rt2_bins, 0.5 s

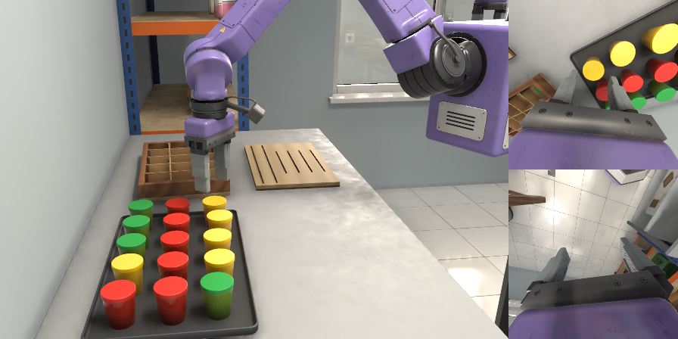R 383 -398 301, 0 0 -100, 0 100 0, 94. L 224 636 99, 0 0 -100, -48 88 0, 56. Base. Camera -525 1014 425, 79 -50 -35, -53 -85 -1

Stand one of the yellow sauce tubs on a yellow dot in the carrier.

0 128 128 128 128 128 128 0 128 128 126 127 128 128 104 128 128 128
